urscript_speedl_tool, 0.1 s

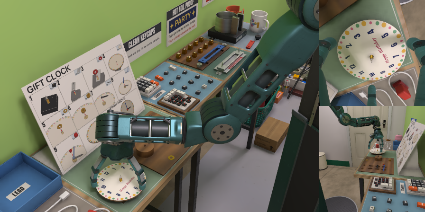R -117 806 766, 0 100 0, -7 0 -100, 140, tips 0 -79 153, 68 39 153, -68 39 153. Base. Camera 852, 0 59 81, 100 0 0

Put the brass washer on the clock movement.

speedl(in_tool([0.001, -0.005, -0.005, 0.00, 0.00, -0.04]), a=5)
rq_move(46)
set_thumb([0.000, 0.014, 0.001])
set_index([-0.028, -0.019, 0.001])
set_middle([0.025, -0.012, 0.001])
set_base([0.000, 0.000, 0.00])
